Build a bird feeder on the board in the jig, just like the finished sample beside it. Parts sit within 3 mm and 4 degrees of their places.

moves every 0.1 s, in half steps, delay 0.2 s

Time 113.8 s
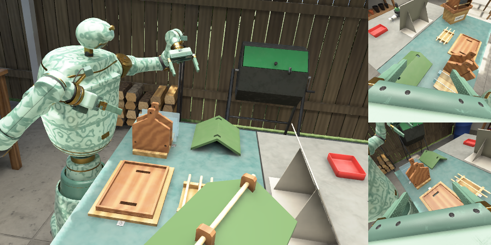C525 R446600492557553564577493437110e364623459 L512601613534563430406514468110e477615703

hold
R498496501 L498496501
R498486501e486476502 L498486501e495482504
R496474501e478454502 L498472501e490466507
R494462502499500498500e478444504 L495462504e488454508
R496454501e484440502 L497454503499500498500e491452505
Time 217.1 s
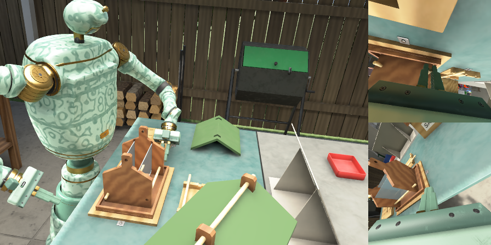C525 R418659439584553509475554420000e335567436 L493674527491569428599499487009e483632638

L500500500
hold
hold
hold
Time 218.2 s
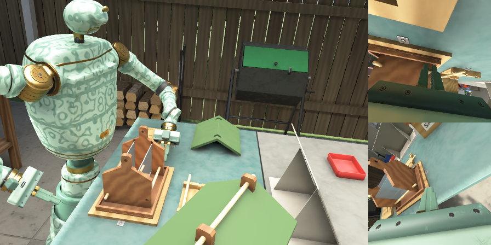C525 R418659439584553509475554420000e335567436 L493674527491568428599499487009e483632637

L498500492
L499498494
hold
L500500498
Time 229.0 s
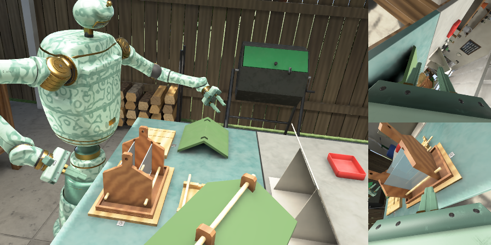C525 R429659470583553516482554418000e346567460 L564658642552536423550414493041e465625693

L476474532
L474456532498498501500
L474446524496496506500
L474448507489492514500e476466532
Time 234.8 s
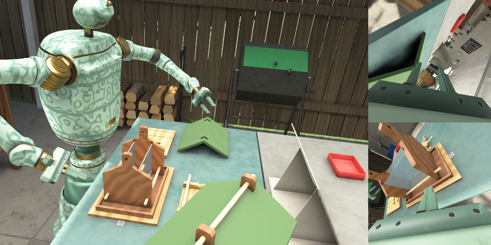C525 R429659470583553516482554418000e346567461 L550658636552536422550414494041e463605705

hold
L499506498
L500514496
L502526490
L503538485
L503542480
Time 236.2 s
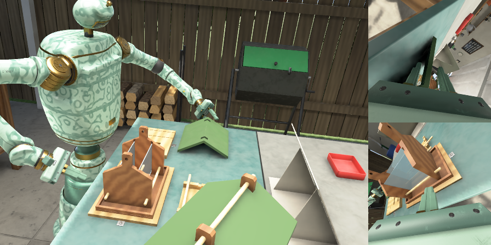C525 R429659470583553516482554418000e346567461 L555672625552536422550414493041e468617695

L505502493
hold
hold
L500500500
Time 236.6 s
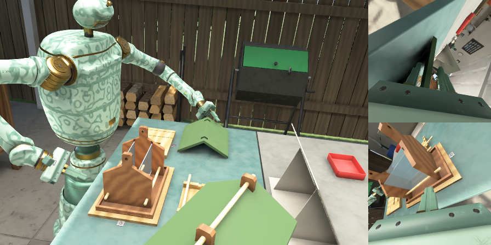C525 R429659470583553516482554418000e346567461 L557673623552536422550414493041e470619692

hold
hold
hold
L500498500500500500460
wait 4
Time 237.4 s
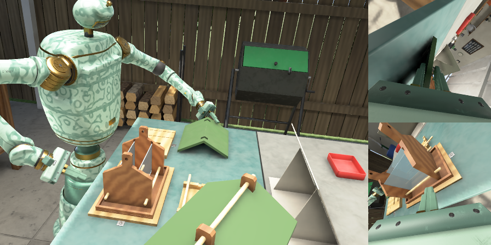C525 R429659470583553516482554418000e346567461 L557673623552536422550414493011e471619692

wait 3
L498494501
L498488501
L499474498
L497460495
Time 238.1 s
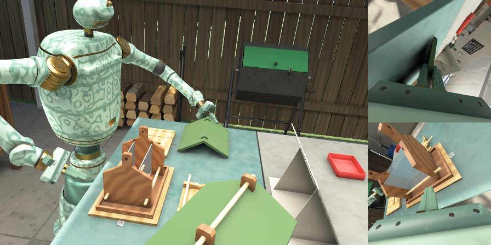C525 R429659470583553516482554418000e346567461 L557673623552536423550414493012e471619693

L492444488
L483430480
L477414469
L471408461
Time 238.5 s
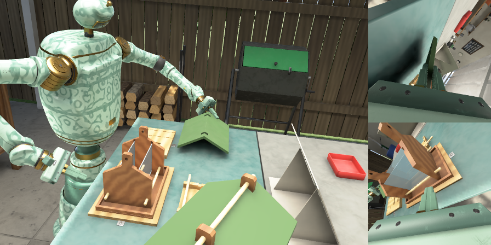C525 R429659470583553516482554418000e346567461 L556663621552537423549413492012e471613696

L469410457
L471412457
L471416457
L469422453
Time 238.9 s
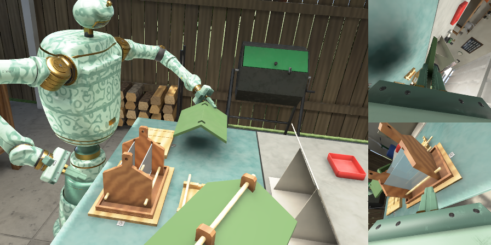C525 R429659470583553516482554418000e346567461 L550645613553537423549413492012e471600700

L464426449496502500500
L459426438
Re500498500 L454424432e520428474
L450426429e518436470
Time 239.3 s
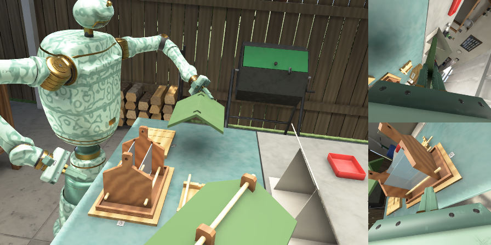C525 R429659470583553516482554418000e346567461 L543629602553535423549413494012e475583699

L448432430496504502500e517450468
L446446426e523468466
L444460421e531484455
L438478415e540496446
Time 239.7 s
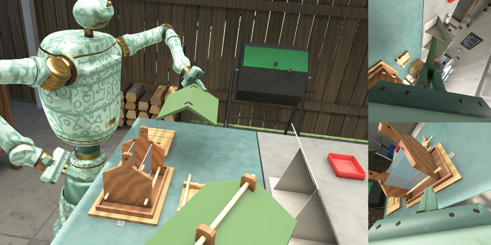C525 R429659470583553516482554418000e346567461 L533614586553535423549413494012e480568692

L436490411e546500427
L436494411
L434496410
L434496410
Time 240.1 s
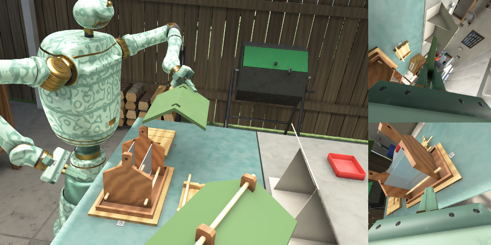C525 R429659470583553516482554418000e346567461 L520610567553535423549413494012e488564679

L434498410496504502500e528494389
L435498410e519492384
L436498411e510498384
L437504413e503512384
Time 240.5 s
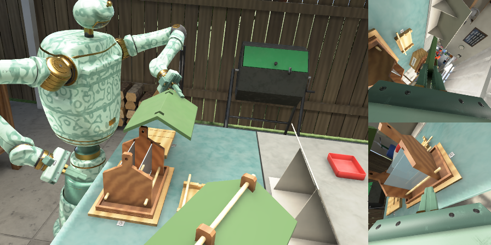C525 R429659470583553516482554418000e346567461 L506611546552535422549413494012e497563656

L439512417
L444522426
L455534438
L466538452e488538434
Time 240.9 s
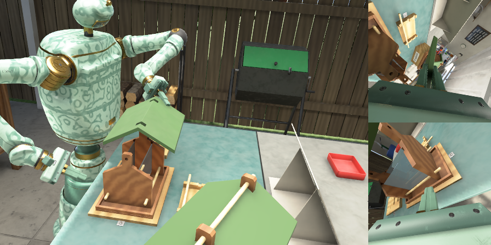C525 R429659470583553516482554418000e346567460 L493613527552535422549413494012e498564630

L477540469e492536454
L486538485
L495534496
L500520500
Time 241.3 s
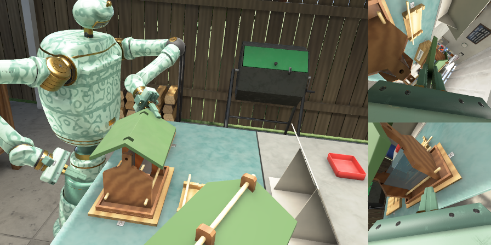C525 R428660470583553516482554418000e346567461 L486622517551535422549413494012e496572614

L499514503
hold
hold
hold
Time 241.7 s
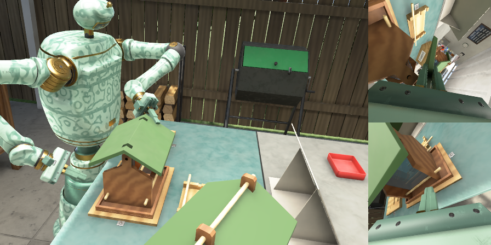C525 R429659470583553516482554418000e346567461 L486627517551535421549413493012e497577613

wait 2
L500500500
L500506500494500501500
L498510501
L500510500
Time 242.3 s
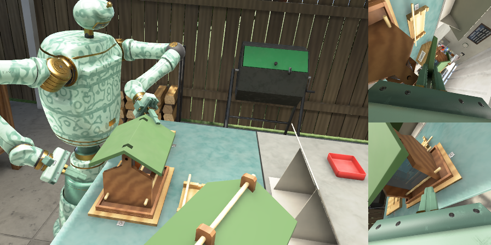C525 R429659470583553516482554418000e346567461 L486627517551535421549413493012e497577613

L500510500496502502500
L500508500
hold
hold
